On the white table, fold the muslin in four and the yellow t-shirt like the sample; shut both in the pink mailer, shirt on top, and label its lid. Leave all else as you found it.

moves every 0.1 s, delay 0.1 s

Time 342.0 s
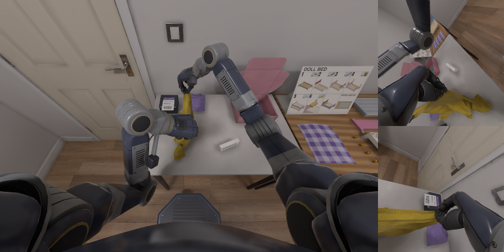C556 R497606374505600508414500551000t517545622i523555625m507552624r490543556l478542551e562593309 L497606311499594533400502492000t511453623i522455624m504444626r487453622l472452610e455626270 E500556

R493479496 L493479494502500497500e476488526
R493479495501500499500 L494479494502500497500e479487524
R494478495502500498500 L494479495502500497500e482486522
R494479496 L494480495502500497500e483486520
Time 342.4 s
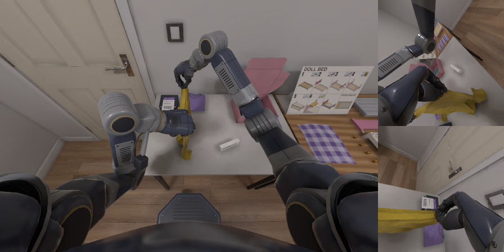C556 R495597373506599510414500551000t517545622i523555625m507552624r490543556l478542551e561589311 L494597310503593536401507492000t511453623i522455624m504444626r487453622l472452610e445621281 E500556

R493480496501500499500 L493480494502500497500e484486519
R493480496501500499500 L493481494502500497500e485485518
R494480495502500499500 L494481495502500497500e487485517
R494481495 L494481495502499497500e488485516
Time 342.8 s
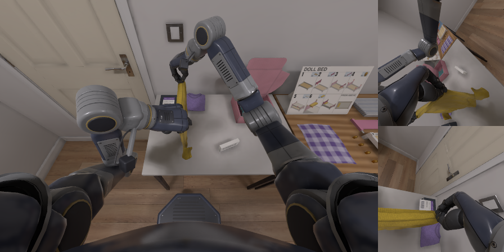C556 R492589372508599512414501551000t517545622i523555625m507552624r490543556l478542551e558583314 L491589308507592539401511493000t511453623i522455624m504444626r487453622l472452610e438615290 E500556

R494481495 L494482495502499497500e488484514
R495482495501500500500 L494483495502500498500e486484512
R495484496 L494484496502500498500e484484510
R496488497501500499500 L496488496502500498500e485488507
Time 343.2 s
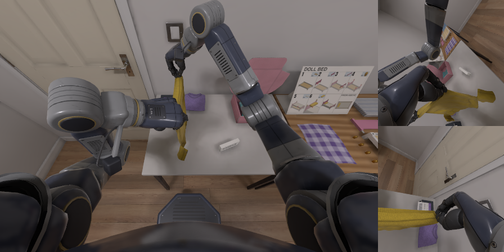C556 R489581370508599514414500551000t517545622i523555625m507552624r490543556l478542551e556578316 L489581306511590542401515492000t511453623i522455624m504444626r487453622l472452610e432608297 E500556

R498492497 L498492497e489492504
Le494496501
hold
hold
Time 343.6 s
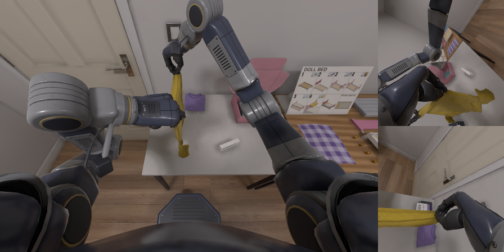C556 R488577369509598515414501551000t517545622i523555625m507552624r490543556l478542551e555576317 L488577306513589543402517493000t511453623i522455624m504444626r487453622l472452610e428604299 E500556

hold
R500499499
L500499498
hold
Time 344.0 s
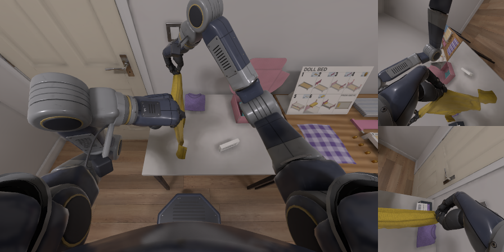C556 R488577369509598515414500551000t517545622i523555625m507552624r490543556l478542551e555576317 L488578306512589543402517493000t511453623i522455624m504444626r487453622l472452610e427604299 E500556

hold
hold
hold
hold
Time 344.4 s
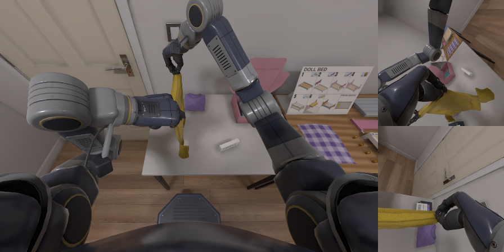C556 R488577369509598515414500551000t517545622i523555625m507552624r490543556l478542551e555576317 L488577306512589543402517493000t511453623i522455624m504444626r487453622l472452610e428604299 E500556

R498499499 L498499498
R495498498501500501500 L495498498e489499498
R491497498501500502500 L490497498e480496496
R486496498501500502500 L485496497e475495493
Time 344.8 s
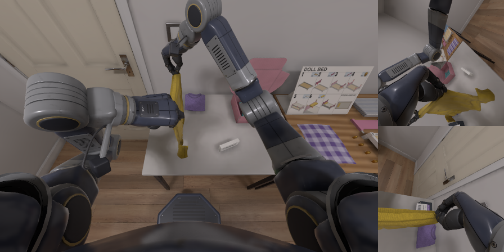C556 R487577369509598515414500551000t517545622i523555625m507552624r490543556l478542551e554575317 L486577306513589543402517493000t511453623i522455624m504444626r487453622l472452610e426603299 E500556

R480495497502499502500 L480495497e472496489
R475495497502499503500 L475495497e469498484
R472496497502500504500 L471496497e466499478
R471497498503500504500 L470497497e465500473
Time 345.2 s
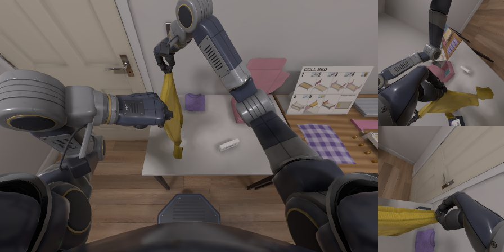C556 R478576369505598517414496550000t517545622i523555625m507552624r490543556l478542551e550574317 L478576305513589544402517493000t511453623i522455624m504444626r487453622l472452610e414601294 E500556

R469498498503499504500 L468498498e466501467
R468499498503499505500 L467499498e469502463
R465500498503498505500 L464501498e474505459
R463502498503497505500 L462502499e479506456
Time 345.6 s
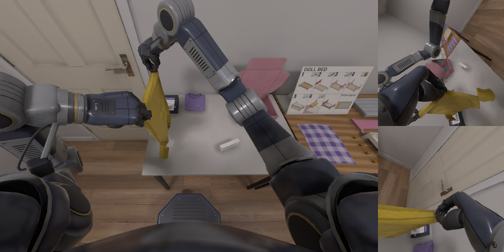C556 R464575369499598521414488549000t517545622i523555625m507552624r490543556l478542551e542573317 L464575305513589544402518493000t511453623i522455624m504444626r487453622l472452610e399601280 E500556

R462504499503497506500 L460504499e484505456
R462505499503497506500 L461506499e487504458
R466506498504496506500 L465506499e489501462
R471506498504496506500 L470507499e492499465
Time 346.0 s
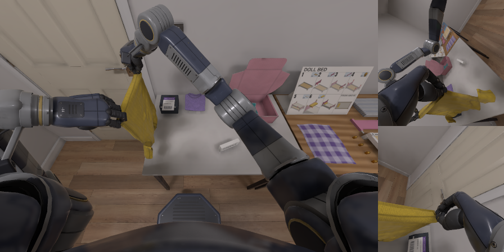C556 R447577369490597524413480545000t517545622i523555625m507552624r490543556l478542551e533573315 L446577305513589544402518493000t511453623i522455624m504444626r487453622l472452610e392603261 E500556

R476510499503497505500 L475509499e496501470
R480513500502497504500 L479512500e499503474
R482517501502496504500 L481516500e503506476
R484519501501497504500 L483519501500499500500e506508478
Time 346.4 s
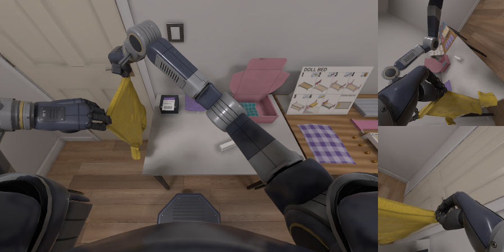C556 R435581369483595527412472539000t517545622i523555625m507552624r490543556l478542551e528575313 L434581305513589544402518493000t511453623i522455624m504444626r487453622l472452610e390604247 E500556

R487520501501497504500 L487520501e510510484
R491520501502497504500 L490520501e512512491
R496518501502497503500 L496518501499500502500e510510496
R500517500 L500516501497500503500e506507499
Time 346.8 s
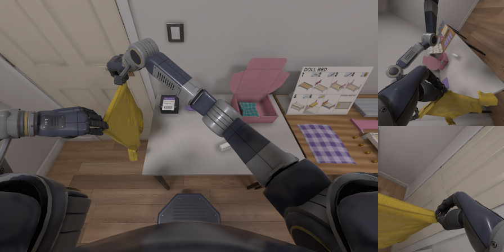C556 R428590370476593528412467534000t517545622i523555625m507552624r490543556l478542551e526579310 L428590306513589544402518492000t511452623i521456624m504444626r487453622l472452610e394608240 E500556

R504514501 L503514500497500503500e504504500
R506514501 L506513500497500503500
R508512500 L509512501496500503500
R510511500 L511510501496501503500
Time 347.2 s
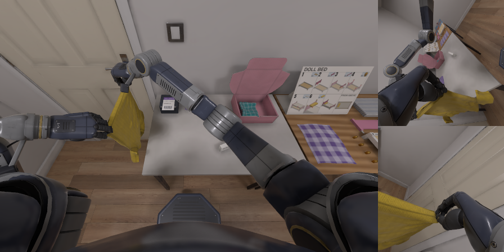C556 R429597371475592528412466533000t517545622i523555625m507552624r490543556l478542551e527583309 L428597307509591540401514492000t511452623i521456624m504444626r487453622l472452610e397611240 E500556

R511508500 L511508500498501503500
R511506500 L510506499498500502500
R508504499 L508504499
R506503499 L506502499499500501500
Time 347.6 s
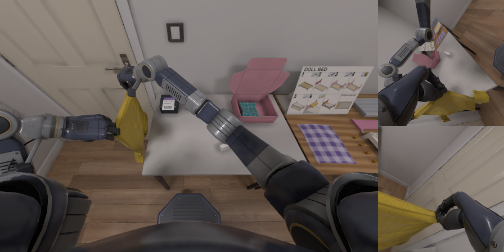C556 R432601371474592528412466533000t517545622i523555625m507552624r490543556l478542551e530587309 L432601308506593535401510492000t511452623i521456623m504444626r487453622l472452610e397612241 E500556

hold
hold
L501499499
hold
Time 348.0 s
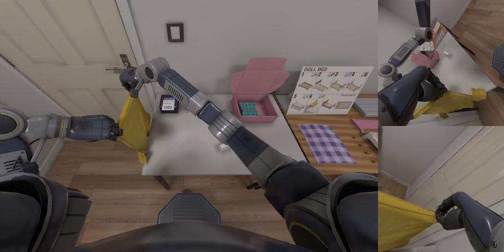C556 R434602371475592528412466533000t517545622i523555625m507552624r490543556l478542551e531588309 L433602308506594534401509492000t511452623i521456623m504444626r487453622l472452610e398612242 E500556

hold
hold
hold
R502498499 L502499498
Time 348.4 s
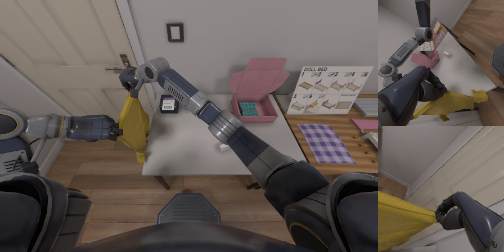C556 R434602371475593528412466533000t517545622i523555625m507552624r490543556l478542551e531588309 L433602308506594534401509492000t511452623i521456623m504444626r487453622l472452610e398612242 E500556

hold
hold
L501499499
hold
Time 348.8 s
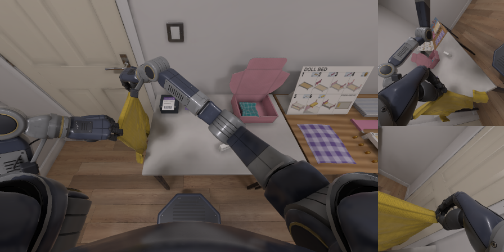C556 R434602371475592528412466533000t517545622i523555625m507552624r490543556l478542551e531588309 L433602308506594534401509492000t511452623i521456623m504444626r487453622l472452610e398612242 E500556

hold
hold
hold
Lm500509496
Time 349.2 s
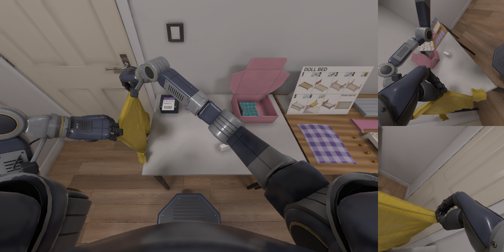C556 R434602371475593528412466533000t517545622i523555625m507552624r490543556l478542551e531588309 L433602308506594534401509492000t511452623i521456623m504444626r487453622l472452610e398612242 E500556

hold
hold
hold
hold
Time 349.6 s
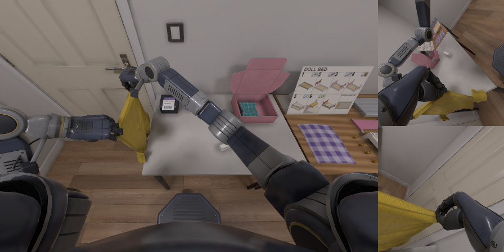C556 R434602371475593528412466533000t517545622i523555625m507552624r490543556l478542551e531588309 L433602308506594534401509492000t510452623i521456623m503444626r487453622l472452610e398612242 E500556

hold
hold
hold
hold
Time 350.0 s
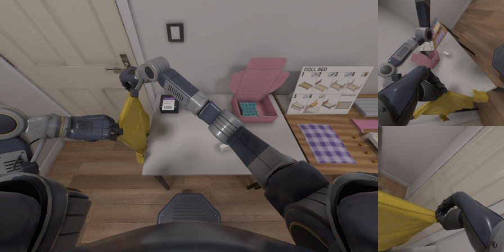C556 R434602371475593528412466533000t517545622i523555625m507552624r490543556l478542551e531588309 L433602308506594534401509492000t510452623i521456623m503444626r487453622l472452610e398612242 E500556

hold
hold
hold
hold
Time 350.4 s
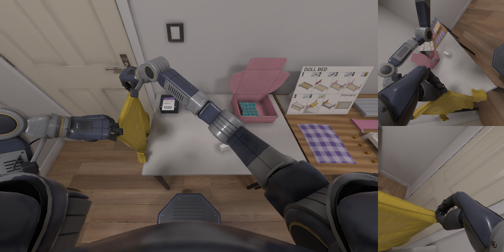C556 R434602371475593528412466533000t517545622i523555625m507552624r490543556l478542551e531588309 L433602308506594534401509492000t510452623i521456623m503444626r487453622l472452610e398612242 E500556

R503499499 L503499499
R505500499 L505499499
R507500499 L507500499500500501500
R509501499 L509501499
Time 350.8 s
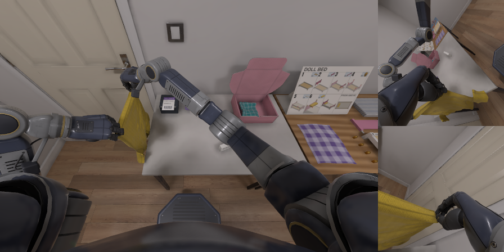C556 R435602371475592528412466533000t517545622i523555625m507552624r490543556l478542551e532588309 L434602308505594534401509492000t510452623i521456623m503444626r487453622l472452610e398612242 E500556

R512501499 L511501499500500501500e498497500
R514502500500500499500 L514501499500500502500e494494499
R517503500 L517503499499500502500e493493500
R519505500499500499500 L520505500499501502500e495496504
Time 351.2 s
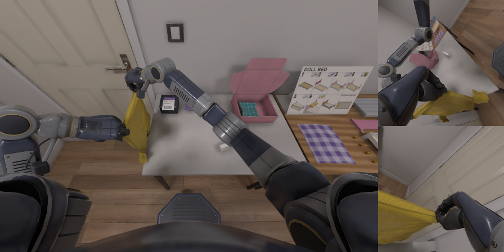C556 R440603372475593528412466533000t517545622i523555625m507552624r490543556l478542551e535591309 L439603308503594534401506492000t510452623i521456623m503444626r487453622l472452610e397611242 E500556

R522507499 L522506500499501503500
R524508500500499499500 L524507500499500503500
R525509500 L525508500499500503500
R524509500499500499500 L525508499499500502500
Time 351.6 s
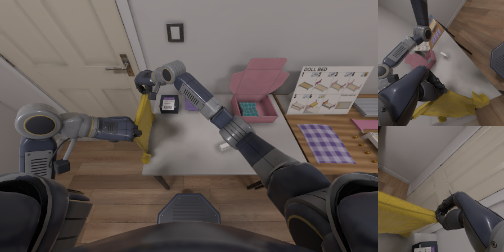C556 R449607372476593528411468533000t517545622i523555625m507552624r490543556l478542551e541595307 L448606308499595532400502492000t510451623i521458623m503444626r487453622l472452610e395610245 E500556

R524510499 L525509499499500502500
R525511499500500499500 L526511500499500502500
R527514500500500498500 L527514500498500501500
R527516500 L528515499498500501500
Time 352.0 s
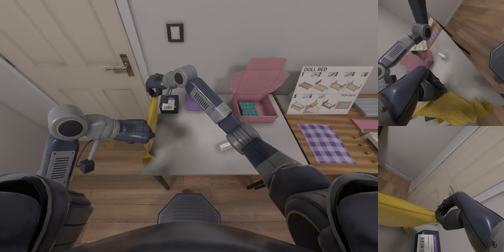C556 R460612372478594527411469533000t517545622i523555625m507552624r490543556l478542551e548600305 L459611309496595530400498492000t510451623i521458623m503444626r487453622l472452610e397611251 E500556

R527517500499500499500 L527517499
R527518500 L527518499499500501500e508505509
R526518499500500499500 L527518499498500502500e508504511
R525519499500500498500 L526518499498500502500e511505511
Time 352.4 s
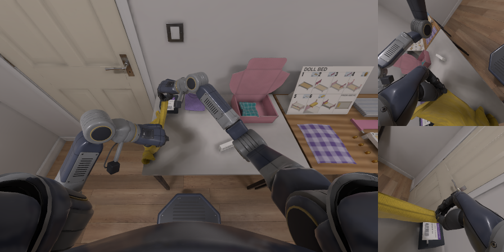C556 R471619372479594526410471534000t517545622i523555625m507552624r490543556l478542551e554606301 L470619309494596527400496492000t510451623i521458623m503444626r487453622l472452610e401614256 E500556

R525519499 L526519499e516510507
R525520499499500499500 L525520499499500501500e518513504
R524520499499500499500 L524520499498500501500
R523521499 L523521499
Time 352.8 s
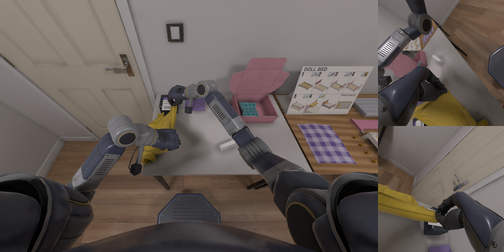C556 R482628372481595525410473534000t517545622i523555626m507552624r490543556l478542551e560611295 L481628309492597524401494492000t510451623i521458623m503444626r487453622l472452610e408618259 E500556

R523521499500500499500 L523521499499500501500
R523521499e510505492 L523521499498500501500
R522521499499500498500 L523521499
R522521500 L522521499499499500500
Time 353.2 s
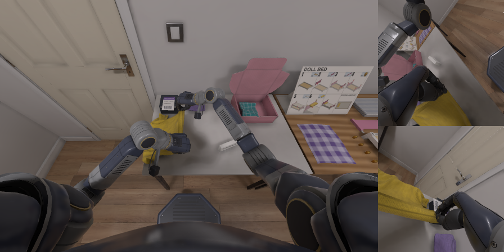C556 R492638372482595525409474534000t517545622i523555626m507552624r490543556l478542551e564614290 L491638309490597521401492493000t510451623i521458623m503444626r487453622l472452610e413621261 E500556

R521520499 L521520499499499500500
R521519499500500499500 L521519499499500500500
R521520499 L522519499
R521519499500500498500 L521519500499500500500
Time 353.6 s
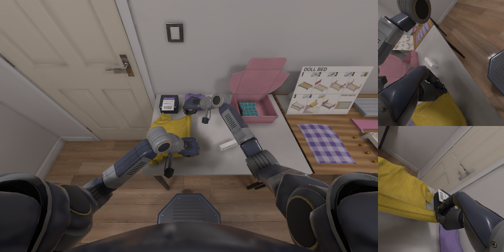C556 R501647372484596524409476534000t517545622i523555626m507552624r490543556l478542551e567617286 L501647309490598519401491492000t510451623i521458623m503444626r487453622l472452610e419623263 E500556

R520518499 L520518499
R519518499 L519517499499500499500
R519516499499500499500 L518516499499500499500
R518515499 L518515499
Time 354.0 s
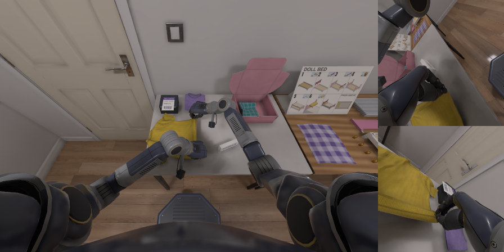C556 R510656372485596524409477534000t517545622i523555626m507552624r490543556l478542551e568619282 L509655309490598518401491492000t510451623i521458623m503444626r487453622l472452610e424625264 E500556

R517513500499499499500 L518514499
R516512500498499499500 L516512499
R515511500497500499500 L515511499
R514511499497500500500 L515510499
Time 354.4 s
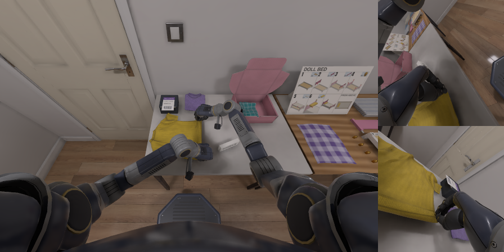C556 R517662372486597521408480534000t517545622i523555626m507552624r490543556l478542551e569619281 L517661309490598517401491492000t510451623i521458623m503444626r487453622l472452610e428625267 E500556

R514509499497499500500 L513509499
R512507500497499500500 L511508499
R510506500 L510507499
R508505499498500499500 L508505499
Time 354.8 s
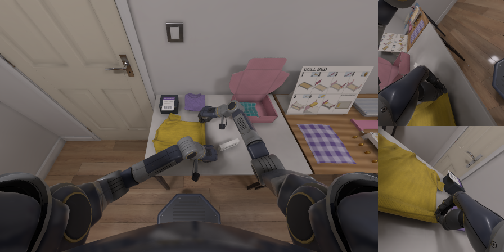C556 R523666372486598517408481534000t517545622i523555626m507552624r490543556l478542551e570618283 L522665309490598517401491492000t510451623i521458623m503444626r487453622l472452610e431625270 E500556

R506503499 L506503499
R504501499499500500500 L504502499
R503501499 L502501499
R502501500 L502500499
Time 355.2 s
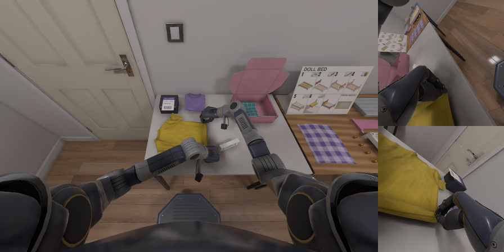C556 R525668372486598515408482535000t517545622i523555626m507552624r490543556l478542551e571617283 L525667309490598517401491492000t510451623i521458623m503444626r487453622l472452610e433625272 E500556

hold
hold
L499500499
hold
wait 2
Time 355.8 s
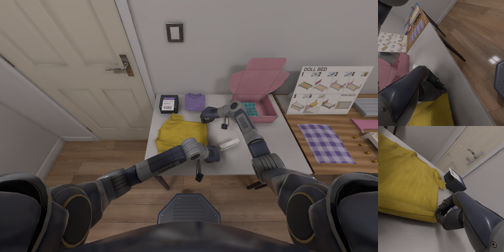C556 R526668372486598515408482535000t517545622i523555626m507552624r490543556l478542551e571617283 L525667309490598517401491492000t510451623i521458623m503444626r487453622l472452610e433625272 E500556

R499499499 L499500499
R498499499 L498500499
hold
hold
hold
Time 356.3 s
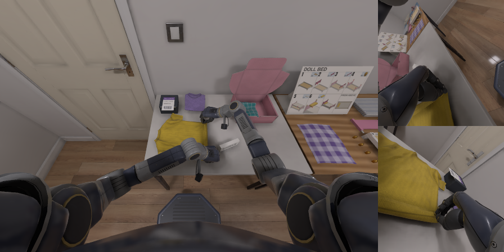C556 R525668372486598515408482535000t517545622i523555626m507552624r490543556l478542551e571617283 L525667309490598517401491492000t510451623i521458623m503444626r487453622l472452610e433625272 E500556

R502500499 L501500499499500499500
R503501499500499501500 L503500499499500498500
R505501500500499502500 L504501499500500496500
R506500500501500502500 L505502499499500495500
R507500500501500503500 L505502499499500496500
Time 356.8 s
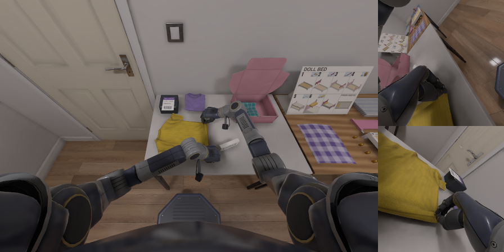C556 R527668372485598514408481534000t517545622i523555626m507552624r490543556l478542551e571617284 L526668309493598517400495492000t510451623i521458623m503444626r487453622l472452610e433625271 E500556

R507501500501500503500 L505502499499500496500
R507502500501500502500 L505502499499500495500
R506502499501500502500 L505502500499500495500
R505501500501500502500 L504501499499500496500
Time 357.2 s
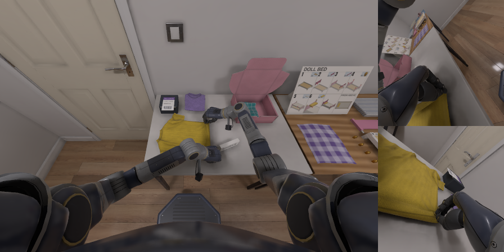C556 R530669373481597516409477534000t517545622i523555626m507552624r490543556l478542551e572617283 L529669309500599515400501492000t510451623i521458623m503444626r487453622l472452610e433626269 E500556

R504500500 L503500499
L501500499500500499500
L500500499500500499500
R500499499
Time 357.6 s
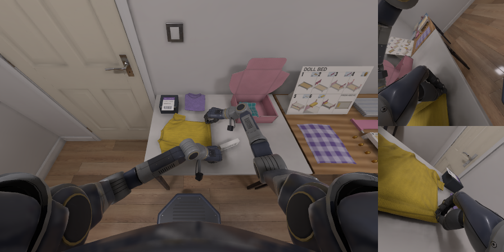C556 R531670373479596517409475534000t517545622i523555626m507552624r490543556l478542551e572617283 L531669309504599514400505492000t510451623i521458623m503444626r487453622l472452610e433626269 E500556

hold
hold
L500499499
R500498499 L500498499
R501496498 L500496500
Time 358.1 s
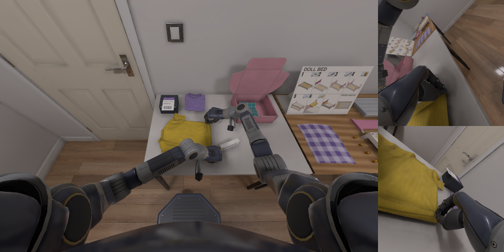C556 R532669373479596517409475534000t517545622i523555626m507552624r490543556l478542551e572617283 L531669309504599514400505492000t510451623i521458623m503444626r487453622l472452610e433626269 E500556

R501495498 L501494500
R501494498 L501494500
R502494498500500501500t501518491 L500495500t507485494i499504498
R502495498t500512495i498490496m499494497r500499502l500499501 L500496499t506491496i499500499m501506497r500497500l500497500
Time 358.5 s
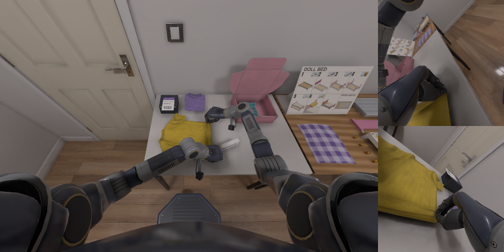C556 R532667372479596517409475534000t517545622i523555626m507552624r490543556l478542551e572617282 L531667309504599514400505492000t510451623i521458623m503444626r487453622l472452610e433625270 E500556

R502496499t499500500i500498499m499501500r500499503l501499503 L500496499t505501500i500494501m501504498r500495500l500495500
R502496499t498490502i500504500m500508501r500498508l501497506 L500496499t505514502i501484503m501497499r500488500l499488501
R502496500t498490502m500507501r500498507l501498507 L500496499t505511502i501486503m501501499r500493500l500494500
R501495500t498487502i500507500m500509501 L500495499t506520503i501483503m501495499r500492500l500490500
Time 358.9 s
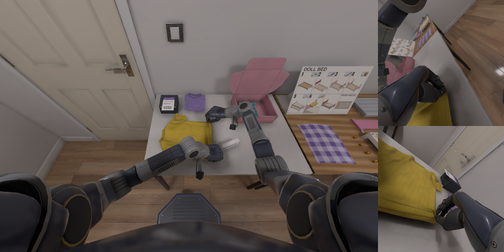C556 R533666372479596517409474534002t516540623i523557625m506557625r490541562l479539556e573617282 L532666309504599514400505492000t511455622i521452623m504442626r487445621l471443610e433625271 E500556

R501493500t499494500i500504500m500504500r500499503l500500502 L499494499t503509501i500491501m500498499r500497500l501496499
R502491500t500495500i500504500m500504500l500500501 L499492498t500508500i500492501m500494500r500493500l501494499
R502490499i500503500r500500501 L498491497t499502499i500496500r500495500l501496500
R503489499t500496500i500504500m500504500 L497489497t499504500i500496500m500495500r500494500l500494500
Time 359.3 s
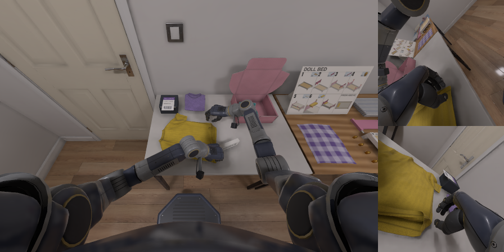C556 R534663373479596517409474534017t515531624i523563625m506563625r490540566l478539559e574617282 L531663309504599514400505492018t515470624i521437625m504438625r487438621l473436609e433625271 E500556

R504487498t500496500 L496487497t500503500
R505485497i500503500m500503500e508498499 L494485497t500503500i500497500m500496500r500496500l500496500e496498504
R506485496t500497500m500503500 L493485497t500503500i500497500l500497500
R505488497i500502500m500502500 L494488497t500502500
